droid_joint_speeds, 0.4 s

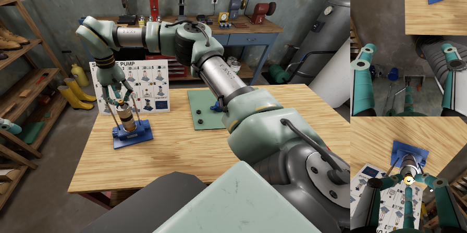R joints 99 20 -95 73 -117 110 138, 588 -112 252, 0 0 -100, 52 86 0, 30, tips 0 -23 146, 20 12 147, -20 12 147. L joints 120 44 -93 106 -109 125 -70, 438 216 395, 0 0 -100, 0 -100 0, 142, tips 0 82 147, 71 -41 147, -71 -41 147. Torso joints 426. Base. Head -35 48. Camera 92 -44 639, 55 -38 -74, -57 -82 0

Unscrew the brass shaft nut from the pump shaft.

[0.00, 0.00, 0.00, 0.00, 0.00, 0.00, 0.00, 0.96, 0.000, 0.012, 0.000, -0.005, -0.003, 0.000, 0.018, -0.011, 0.000, 0.00, 0.00, 0.00, 0.00, 0.00, 0.00, 0.00, 0.00, 0.000, 0.000, 0.000, 0.000, 0.000, 0.000, 0.000, 0.000, 0.000, 0.000, 0.000, 0.000, 0.000, 0.00, 0.00]
